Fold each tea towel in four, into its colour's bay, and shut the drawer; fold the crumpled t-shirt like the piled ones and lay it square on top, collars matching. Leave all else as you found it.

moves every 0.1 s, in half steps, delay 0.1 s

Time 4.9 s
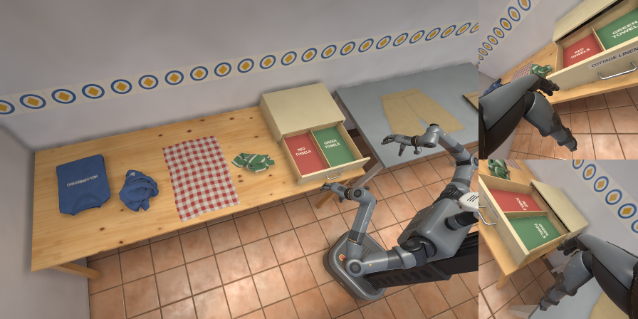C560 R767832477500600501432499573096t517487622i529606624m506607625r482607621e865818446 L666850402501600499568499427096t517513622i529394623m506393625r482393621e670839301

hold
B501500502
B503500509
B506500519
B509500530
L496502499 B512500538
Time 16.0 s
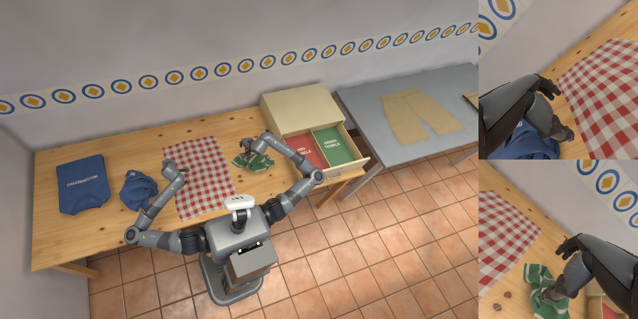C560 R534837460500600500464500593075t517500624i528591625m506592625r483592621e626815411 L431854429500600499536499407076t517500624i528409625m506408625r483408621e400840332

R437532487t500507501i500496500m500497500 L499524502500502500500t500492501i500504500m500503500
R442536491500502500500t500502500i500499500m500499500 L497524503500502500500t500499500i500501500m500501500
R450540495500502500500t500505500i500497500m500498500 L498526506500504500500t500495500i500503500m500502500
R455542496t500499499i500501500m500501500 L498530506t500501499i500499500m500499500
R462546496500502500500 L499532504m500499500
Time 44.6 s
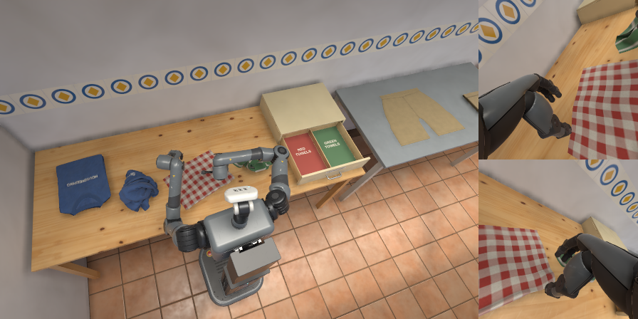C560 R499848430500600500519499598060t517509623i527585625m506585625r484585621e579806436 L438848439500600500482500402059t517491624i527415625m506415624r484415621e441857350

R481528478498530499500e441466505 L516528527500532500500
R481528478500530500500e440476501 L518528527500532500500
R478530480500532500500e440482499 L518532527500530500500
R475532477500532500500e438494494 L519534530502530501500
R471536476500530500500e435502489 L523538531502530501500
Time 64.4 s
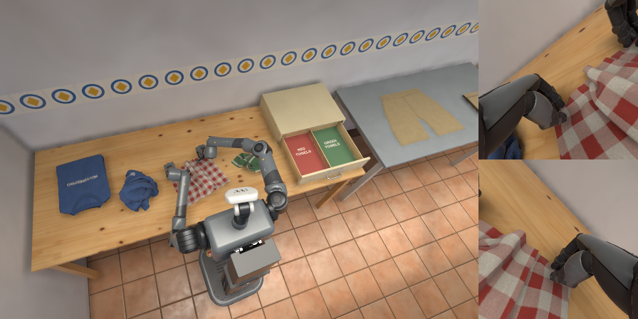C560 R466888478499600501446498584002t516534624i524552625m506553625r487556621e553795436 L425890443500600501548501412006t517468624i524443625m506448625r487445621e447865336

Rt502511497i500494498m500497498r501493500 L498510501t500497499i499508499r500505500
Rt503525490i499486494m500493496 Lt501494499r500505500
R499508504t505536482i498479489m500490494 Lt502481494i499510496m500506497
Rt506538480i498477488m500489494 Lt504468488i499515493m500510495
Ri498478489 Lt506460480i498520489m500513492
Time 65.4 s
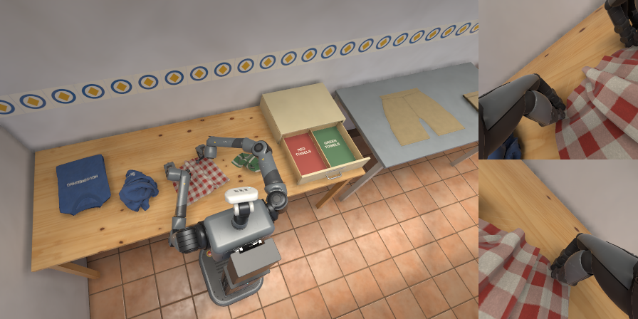C560 R466888478499600502446498584000t516538624i524549624m506550625r487548621e553795436 L425890444500600501548501412000t516462624i524449625m506449626r487453621e447865336

Li498521490
R502502501 L500504500
R504492499 L499494498
R507478498 L500478494
R507462496 L499462489
R510454494 L499454489m500514492
R510452492 L499454489
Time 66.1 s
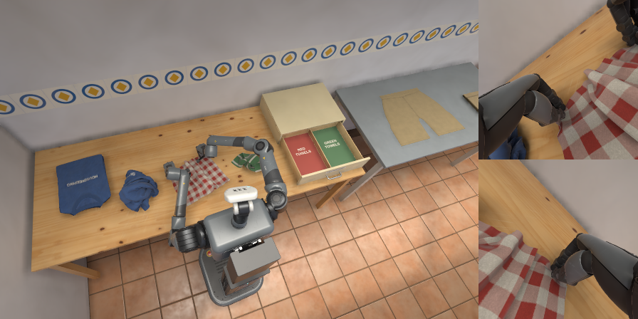C560 R467884478499600501446498584000t516538624i524549624m506550625r487548621e556792437 L425886442500600501548501412000t516462624i524450625m506449626r487453621e447865336

R510454494 L498454491
R509456496 L498454491
R507460496 L500460492
R507468496 L500468492500498500500
R505480497 L499480496
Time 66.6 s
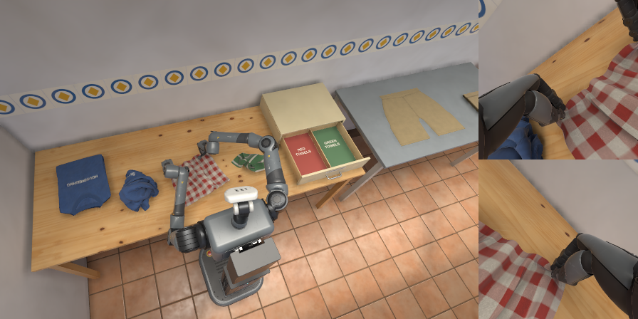C560 R470871476499600502446498584000t516538624i524549624m506550625r487548621e561784437 L425874440500600501548501412000t516462624i524450625m506449626r487453621e445864338

R502492499 L498490499
L500498500
hold
hold
hold
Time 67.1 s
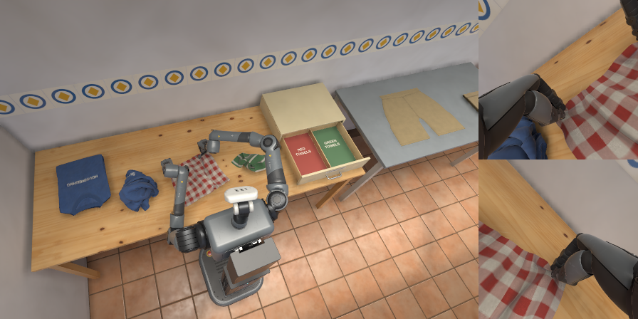C560 R471869476499600501446498584000t516538624i524549624m506550625r487548621e562782437 L424871439500600501548501412000t516462624i524450625m506449626r487453621e445864339

R500494500e498490499 L500494500e498492499
R500482500e498480499 L500482500e498480499
R500468500e498468499 L500468500e498468499
R501458498e500460500 L500458500e499460502
R501448498e502454501 L500448500e499456504
R500448500e502454501 L500450500e499456504
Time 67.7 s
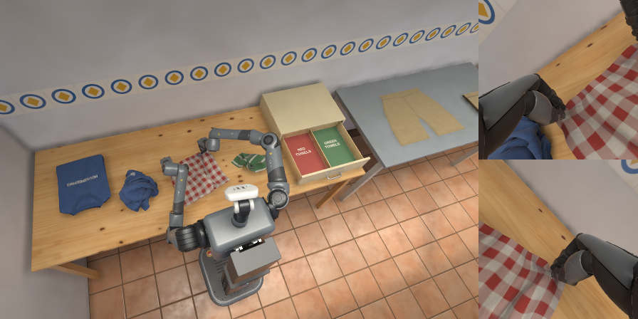C560 R470862476499600501446498584000t516538624i524549624m506550625r487548621e562776437 L424865439500600501548501412000t516462624i524450625m506449626r487453621e445858339

R500452500e500456500 L500454500e499458502
R500460500e500460500 L500460500e500460500
R500462500e500460500 L500460500e500460500
R500460500e500460500 L501460498e500460500
R500460500e500460500 L501462498e501460498
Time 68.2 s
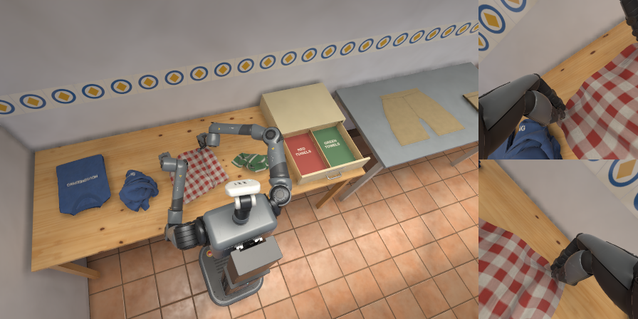C560 R470850476499600501446498584000t516538624i524549624m506550625r487548621e563764436 L424852440500600501548501412000t516462624i524450625m506449626r487453621e445846339

R500462500e500460500 L500462500e501460498
R500462500e500460500 L500460500e500458500
R500458500e500458500 L500458500e500458500
R500458500e500458500 L500460500e500458500
R500458500e500458500 L500460500e500458500
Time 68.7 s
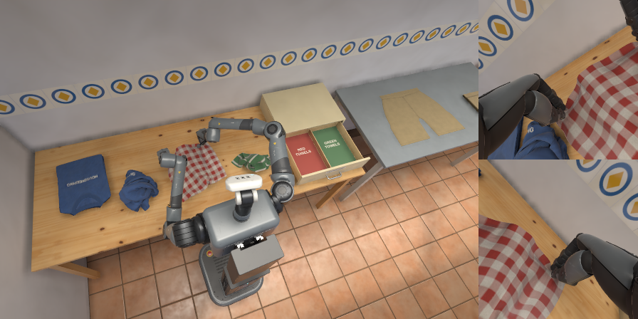C560 R470839476499600501446498584000t516538624i524549624m506550625r487548621e562753436 L424841439500600501548501412000t516462624i524450625m506449626r487453621e445835339

R500458500e500458500 L502458499e500458500
R500464500e498462499 L501462498e501460498
R501474498e498468501 L500474500e502464494
R501488498e498482501 L500488500e501478496
R500496500 Le501494498
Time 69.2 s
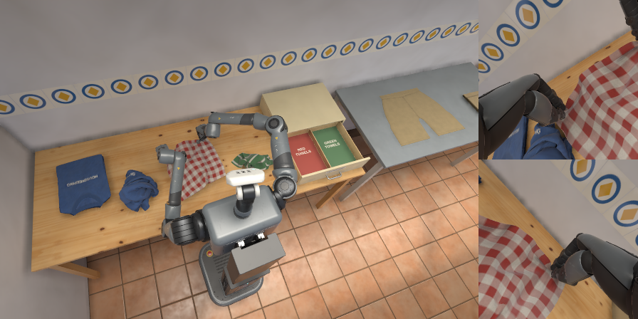C560 R470829476499600501446498584000t516538624i524549624m506550625r487548621e562743437 L424831439500600501548501412000t516462624i524450625m506449626r487453621e445825339

hold
hold
hold
hold
R509486505502500501500 L499484504
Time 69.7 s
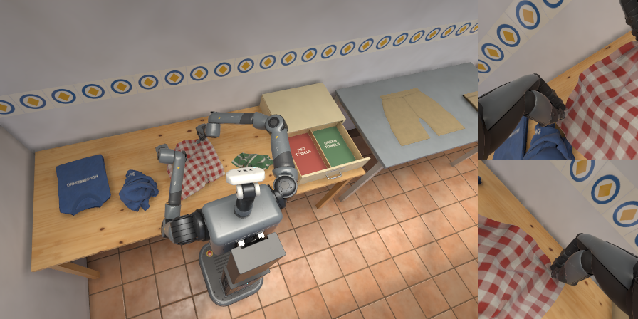C560 R470829476499600501446498584000t516538624i524549624m506550625r487548621e562742437 L425831439500600501548501412000t516462624i524450625m506449626r487453621e445824338

R518472509504502501500 L498470508501500502500
R527458515 L497456512503500503500
R532450519503502503500 L496446514505500503500
R534442521505502503500 L494442515505500503500
R532442521503502503500 L494442515505500503500
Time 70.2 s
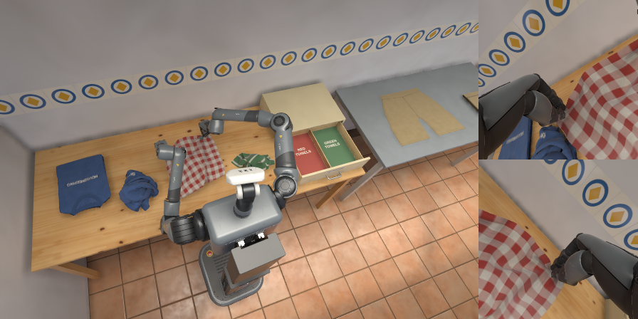C560 R476821479498600504447495585000t516538624i524549624m506550625r487548621e568737436 L424823442498600504548504413000t516462624i524450625m506449626r487453621e443822343

R528444520504502501500 L494442515505498503500
R524444519504502501500 L493442517
R520444518503502503500 L492442516503500503500
R518442519505504503500 L492440516505500503500
R514442516 L492440516505498503500
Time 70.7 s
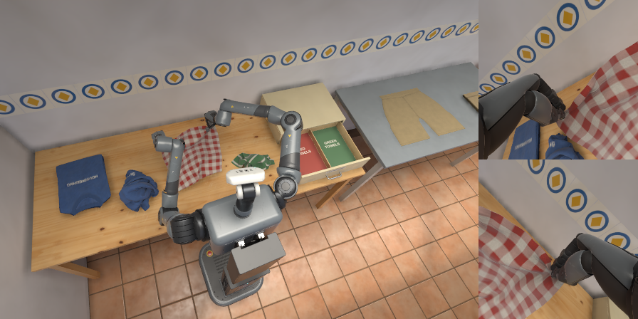C560 R483805484495600508449491585000t516538624i524548624m506550625r487548621e578731434 L422807447495600508549509413000t516462624i524450625m506449626r487453621e440817352

R509442515506502502500 L493440517505500503500
R502442515507502504500 L493442517507500504500
R500444515507502504500 L491442518509500505500
R498444514509502505500 L489442518509502505500
R497442512511502505500 L492442516511502505500
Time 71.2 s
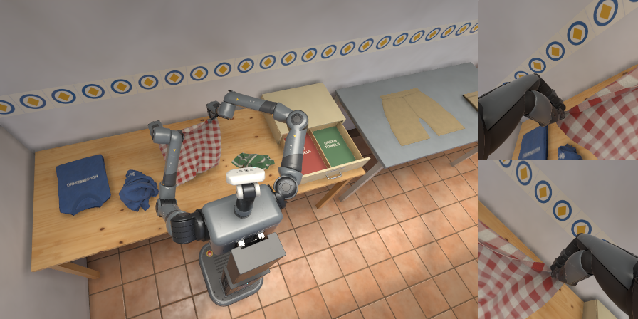C560 R485790489492599514451484586000t516538624i524548624m506550625r487548621e582726432 L419791452492599514549516414000t516462624i524450625m506449626r487453621e438810360

R495442511511504507500e503476490 L492442516512502507500
R494442513511504507500 L490440516512502507500
R496442515513502506500 L488440515512502507500
R495442517513502506500 L487442517511502505500
R495442517511502507500 L487442519511502505500
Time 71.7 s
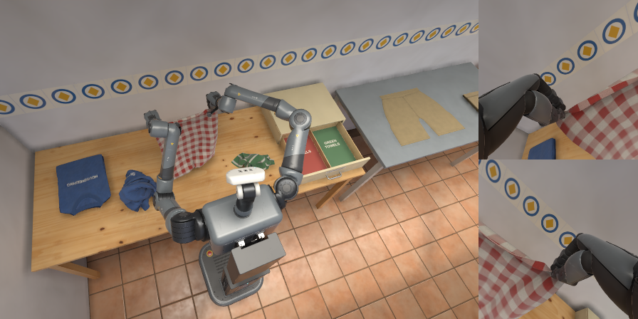C560 R484774493488596524454473585000t516538624i524548624m506550625r487548621e583721429 L416775457486596524545528415000t516462624i524450625m506449626r487453621e435803366

R493442517511502507500 L487442519512502507500
R493442517512502507500 L485442519512502507500
R493442517513504506500 L485442517512502507500
R496452515511502505500 L488452513511502505500
R497466512507502504500 L491466510507502504500
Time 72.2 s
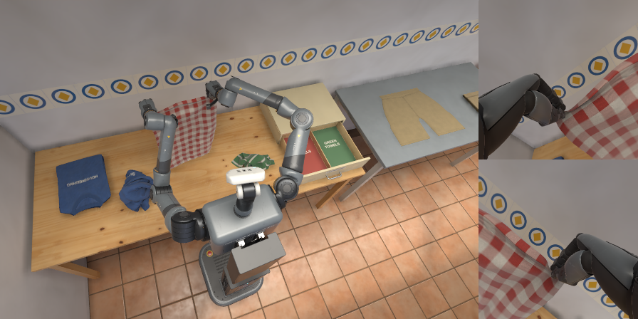C560 R482759498483592535458461582000t516538624i524548624m506550625r487548621e583718428 L412760462482592534542539418000t516462624i524450625m506449626r487453621e432795371

R498480508 L495482505
L498494501
hold
hold
hold
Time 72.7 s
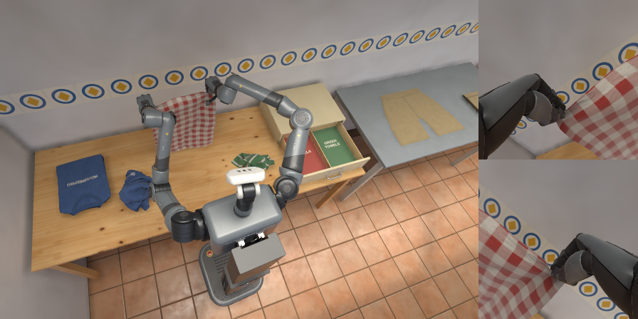C560 R481754499481591538459458581000t516538624i524548624m506550625r487548621e582717427 L411755464481591537540542419000t516462624i524450625m506450626r487453621e431793373

R502500499
hold
hold
hold
hold
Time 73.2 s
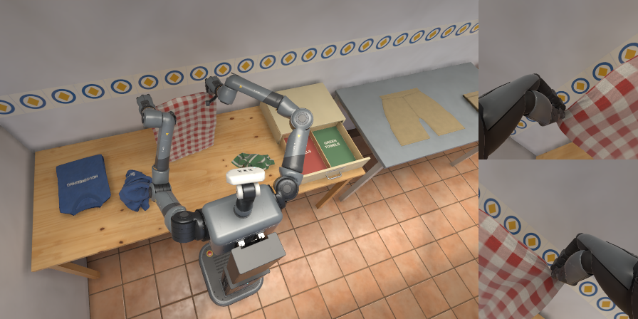C560 R481754499481591538459458581000t516538624i524548624m506550625r487548621e583717427 L411755464480591538541542419000t516462624i524450625m506450626r487453621e431793373

hold
hold
hold
hold
hold
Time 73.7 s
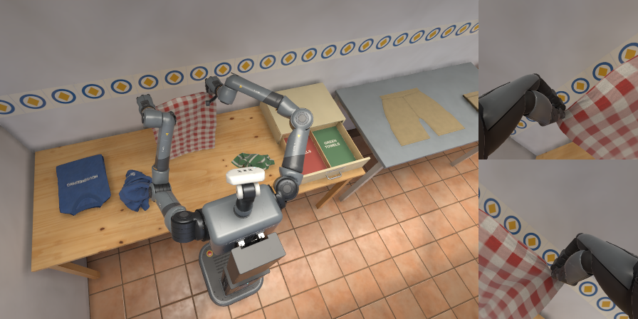C560 R481754499481591538459458581000t516538624i524548624m506550625r487548621e583717427 L411755464480591538541542419000t516462624i524450625m506450626r487453621e431793373

hold
hold
hold
hold
hold
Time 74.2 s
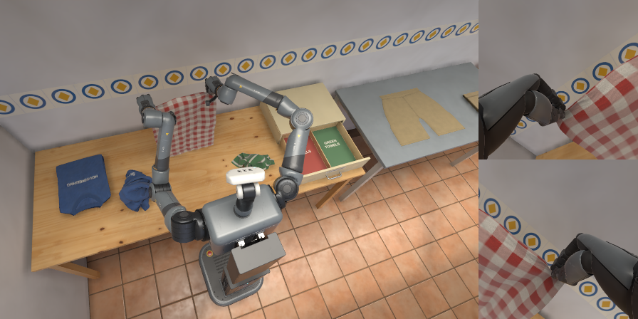C560 R481754499481591538459458581000t516538624i524548624m506550625r487548621e583717427 L411755464481591538541542419000t516462624i524450625m506450626r487453621e431793373

hold
hold
hold
hold
hold
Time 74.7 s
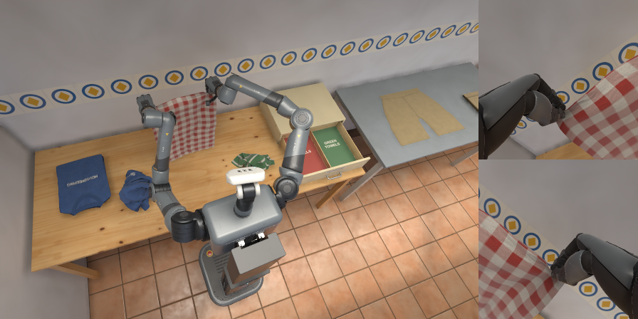C560 R481754499481591538459458581000t516538624i524548624m506550625r487548621e583717427 L411755464481591538541542419000t516462624i524450625m506450626r487453621e431793373

hold
hold
hold
R504510493 L504510493
R508522484498500499500 L508522484499500498500
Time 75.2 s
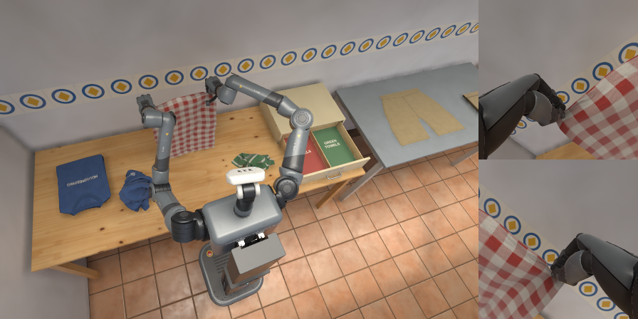C560 R481754499481591538459458581000t516538624i524548624m506550625r487548621e583717427 L411755464480591538541542419000t516462624i524450625m506450626r487453621e431793373

R515534475494500498500 L512534476495500497500
R516540469495498497500e516498494 L514540471495500497500
R517542467493498496500 L517542467493500496500
R518540465493500496500 L518542465493500496500
R520540464491502495500 L518540463491500495500
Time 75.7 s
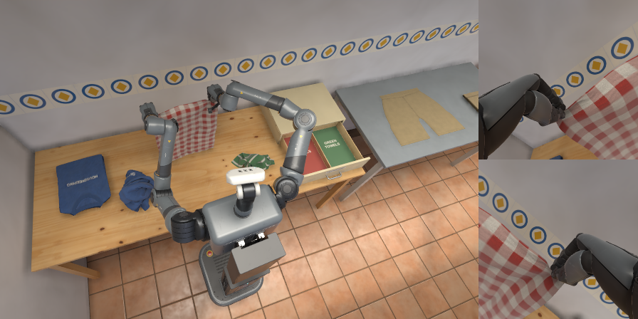C560 R484763493483592534458462582000t516538624i524548624m506550625r487548621e586717426 L415764458483592534542538418000t516462624i524450625m506450626r487453621e433800368

R520540462491500495500 L518540463491500495500
R520538462491500495500 L519540461491500495500
R520538462493500496500 L519538461491500495500
R520536462493500496500 L519538461491500495500e503522472
R521536460491500495500 L519538461491500495500
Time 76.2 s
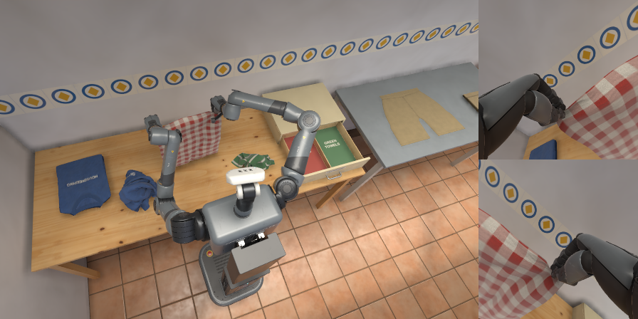C560 R490774483486595527457470585000t516539624i524548624m506550625r487548621e591719425 L420775447487595527543530415000t516462624i524450625m506450626r487453621e436808361

R521536460491500495500m500488494 L519536460491500495500
R521538460491500494500 L519536460491500495500t506464481
R523538461491500494500 L520538462490500497500
R522536463491500495500 L520538462490500497500
R520536462491500495500 L520538462491500495500
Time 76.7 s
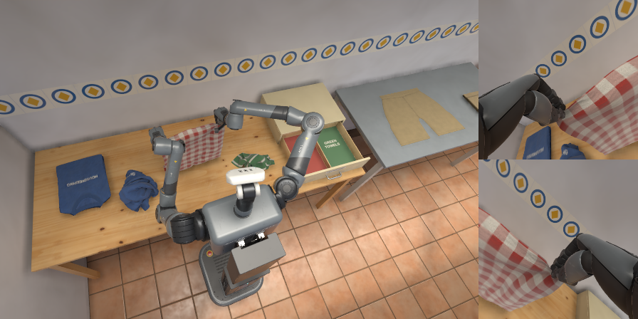C560 R495784472490598519456478587000t516539624i524548624m506550625r487548621e596720424 L425785436490598520544522413000t516461624i524450625m506450626r487453621e438815353

R519538461491500495500 L519538461491500495500
R519540461493500496500 L519540461491500495500
R520540462493500496500e505502497 L518540463491500495500
R520538464491500495500 L518540463491500495500
R520538464491500495500 L518540463493500496500
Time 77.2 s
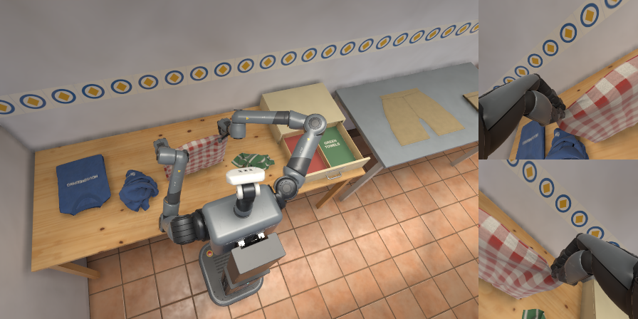C560 R500795461493599512455486588000t516539624i524549624m506550625r487548621e599721424 L430796426494599512545513412000t516461624i524450625m506450626r487453621e442821343

R520540464493500494500 L518540463493500496500
R520540464493500494500 L518542463491500495500
R518540463493500496500 L516542465491500495500
R518542463493500496500 L518542465491502495500
R520542464491500495500 L518542465493502496500
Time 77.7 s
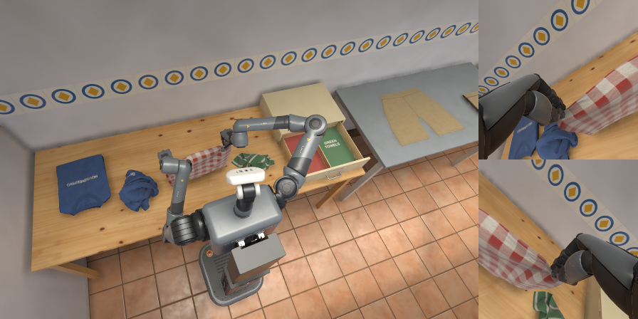C560 R506806451497600505455494589000t516539623i524549624m506551625r487548621e600724424 L435807416498600505545505411000t516461624i524450625m506450626r487453621e447826332

R519540466491500495500 L518542465492500498500
R519542466493500496500 L518542463490500497500
R518542463493500496500 L518542465491500495500
R518542465493500496500e492508506 L518544465493500496500
R517540467493500496500 L515542467493500496500
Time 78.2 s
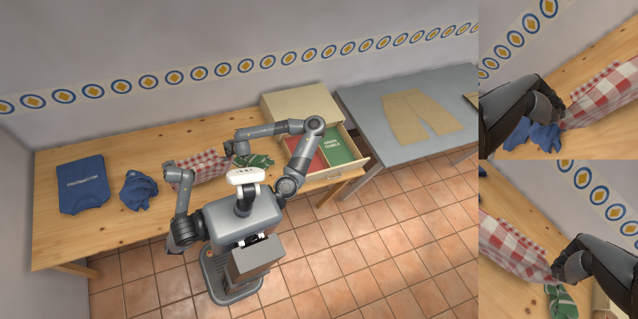C560 R511817441501600498455502589000t516539623i524549624m506551625r487548621e600727426 L440819406501600498545497411000t516461624i524450625m506450626r487453621e452828319

R514534473493500496500 L512536470493500496500
R512526478495500497500 L510526480494500498500
R507514489 L505514489496500499500
hold
R500500500
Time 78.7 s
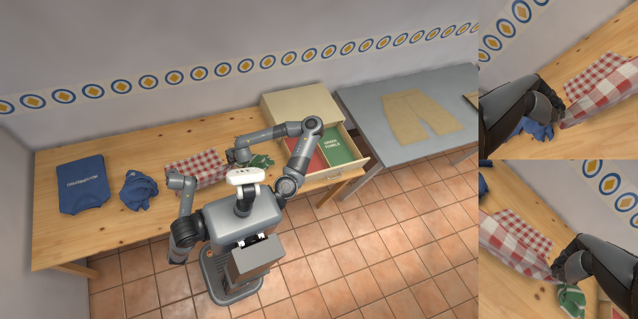C560 R514825435503600493455508589000t516540623i524549624m506551625r487548621e599729427 L444827399504600493545492411000t516461624i524450625m506450626r487453621e455829309

hold
hold
hold
hold
hold
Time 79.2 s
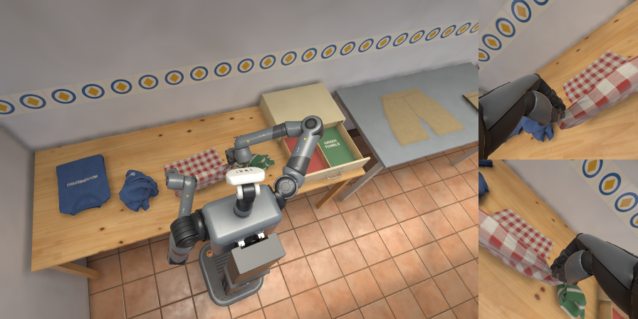C560 R514825435503600493455508589000t516540623i524549624m506551625r487548621e599729427 L444827399504600493545492411000t516461624i524450625m506450626r487453621e455829309

hold
hold
hold
hold
hold
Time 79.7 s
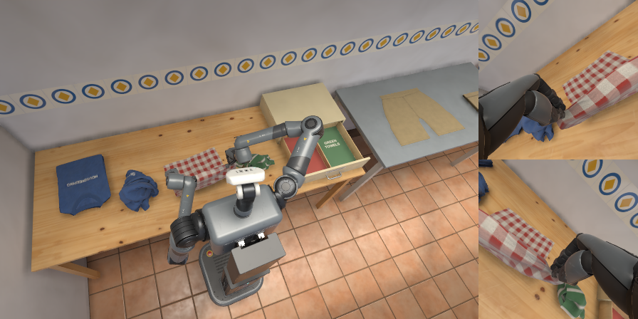C560 R514825435503600493455508589000t516540623i524549624m506551625r487548621e599729427 L444827399504600493545492411000t516461624i524450625m506450626r487453621e455829309

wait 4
R495508509 L495508509
R490516520 L489516518
R484526531 L484524529501500502500
R480532538502500501500 L480532538
R477534539 L477534539502500501500
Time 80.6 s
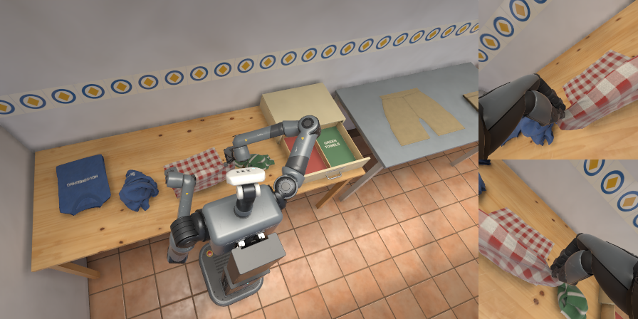C560 R511829440503600493455508589000t516540623i524549624m506551625r487548621e596731429 L441831404503600493545492411000t516461624i524450625m506450626r487453621e455829311

R477534539 L477534539504500501500
R479534540502500501500 L480534538503500503500
R480534538 L480536536
R480536538502500501500 L480536536
R480536538 L480536538502500501500
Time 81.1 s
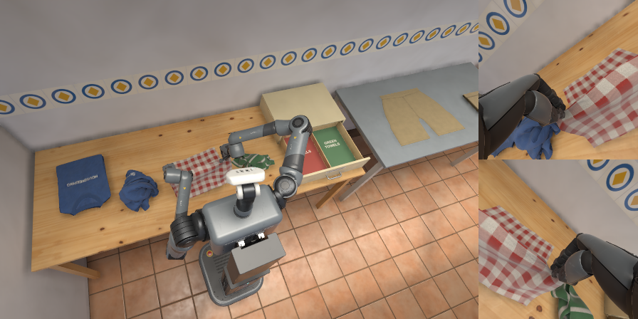C560 R506839450503600494455507589000t516540623i524549624m506551625r487548621e589737433 L436840414502600494545494411000t516461624i524450625m506450626r487453621e453829315

R480538538e466522512 L480536538
R480538538 L480538536
R480538536 L481538534
R480538536 L481538534
R480538536 L481538534
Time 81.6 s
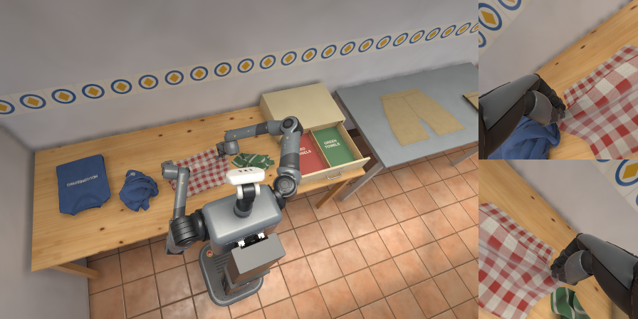C560 R500849461503600494455506589000t516540623i524549624m506551625r487548621e580744436 L431851424503600495545494411000t516461624i524450625m506450626r487453621e451828320

R480540536 L481540534
R481540534 L481540534
R481540534 L483540533
R481540534 L483540533
R481540534 L483540533
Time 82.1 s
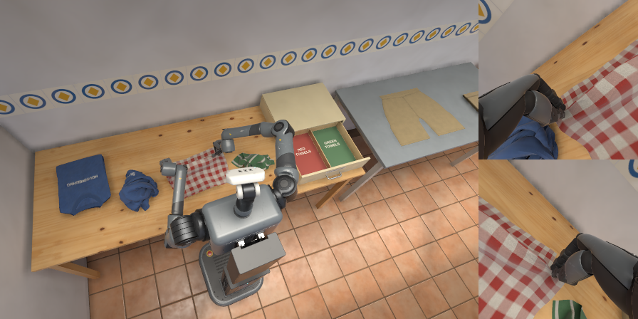C560 R495860470503600495455506589000t516540623i524549624m506551625r487548621e572753438 L426862434503600495545494411000t516461624i524450625m506450626r487453621e449827327

R481542532 L481540532
R481542532 L481542532
R482542535 L483542533
R483542533 L483540533
R483542533 L484542531
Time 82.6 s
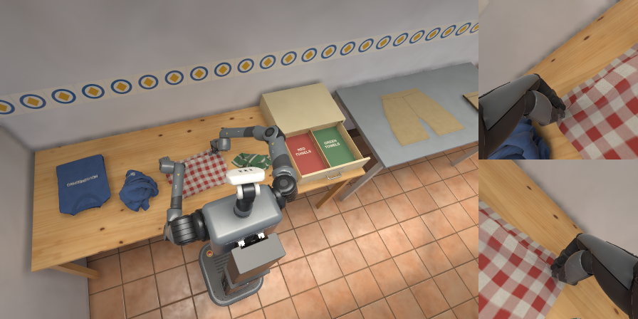C560 R490871480503600494455506589000t516540623i524549624m506551625r487548621e564764437 L421873443503600495545494411000t515461624i524450625m506450626r487453621e448826335

R481542532 L484542531
R481542532 L484542531
R482542530501500502500 L484540529
R485536525 L488536524
R489526520 L489526518
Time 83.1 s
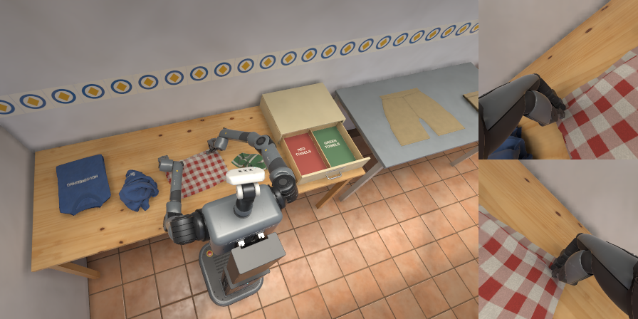C560 R485883488503600495455506589000t516539623i524549624m506551625r487548621e555778432 L416885451503600495545494411000t515461624i524450625m506450626r487453621e447822345

R495514511 L494512509
hold
L500498500
hold
hold
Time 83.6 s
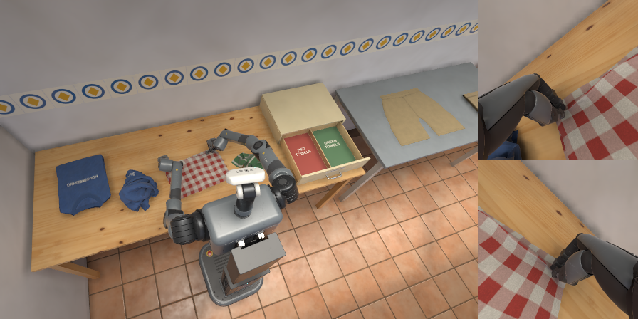C560 R484885490503600495455505589000t516539623i524549624m506551625r487548621e552784429 L415887453502600495545495411000t515461624i524450625m506450626r487453621e446821348

Rt505529486i499484492m500492495r500503501 L500500500t505471486i499515492m500509494r500496500
Rt503509495i500501499m500505498r499508500 Lt503491495i500499498m500495498r499489501
Rt501489500i502516501m500518501r498519501 Lt501511500i501485501m500485500r498477502
Rt501483501i502520500m500515500r499515500 Lt501517500i502482500m500483499r498483501
Rt502480501i502520499m500515500r499509499 Lt501519501i502481499m500485499r499491499
Rt501489500i501510499m500506499r499507499 Lt500510500i501491499m500492499r500496498
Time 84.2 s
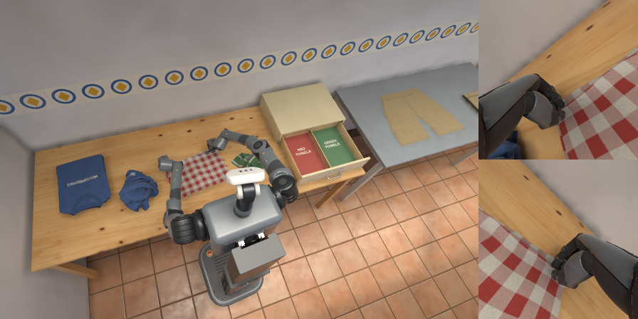C560 R484885490503600495455505589013t516533623i525561625m506564625r486563622e552784429 L415887453502600495545495411013t517467623i525438625m506437625r486434623e446821348

Rt500497500i500503500m500503500 Lt500503500i500498500m500497500r500497499
hold
hold
Ri500499500
hold
hold
